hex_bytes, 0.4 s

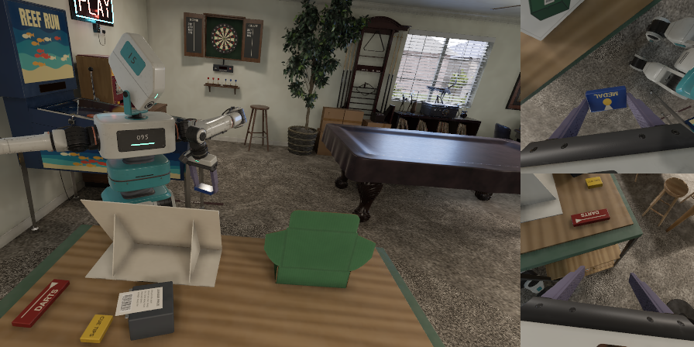R -830 589 652, 42 88 -21, -45 0 -89, 105. L -188 552 1134, 12 96 25, -90 0 43, 89. Base. Camera 1548, 3 38 92, 100 -9 0

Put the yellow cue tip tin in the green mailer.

8008008008008008002DA800800800800800800618857812AD0
